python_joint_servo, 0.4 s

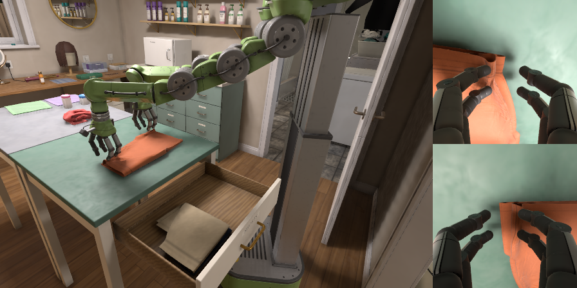R joints -10 54 4 30 146 116 -8, 648 -81 181, -12 6 -99, -93 36 13, 40, tips 19 -28 147, 18 28 147, -18 28 147, -18 -28 147. L joints 2 58 -4 34 150 103 -55, 701 213 181, 5 -4 -100, 94 -35 6, 41, tips 19 28 146, 18 -29 146, -18 -28 146, -18 28 146. Torso joints 756. Base. Camera 212 992 653, 6 -89 -45, -99 -9 5
right.servo_j([-0.168, 0.942, 0.078, 0.521, 2.551, 2.018, -0.134])
right.gripper.move(0.040)
right.move_thumb(0.019, -0.028, 0.147)
right.move_index(0.018, 0.028, 0.147)
right.move_middle(-0.018, 0.028, 0.147)
right.move_ring(-0.018, -0.028, 0.147)
left.servo_j([0.040, 1.015, -0.062, 0.595, 2.616, 1.805, -0.962])
left.gripper.move(0.041)
left.move_thumb(0.019, 0.028, 0.146)
left.move_index(0.018, -0.029, 0.146)
left.move_middle(-0.018, -0.028, 0.146)
left.move_ring(-0.018, 0.028, 0.146)
torso.move(0.756)
base.move(0.000, 0.000, 0.000)

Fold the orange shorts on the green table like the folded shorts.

right.servo_j([-0.172, 0.890, 0.130, 0.586, 2.501, 2.012, -0.126])
right.gripper.move(0.041)
left.servo_j([0.039, 0.955, -0.020, 0.683, 2.638, 1.820, -0.966])
left.move_index(0.018, -0.028, 0.146)
left.move_middle(-0.018, -0.029, 0.146)
left.move_ring(-0.018, 0.029, 0.146)
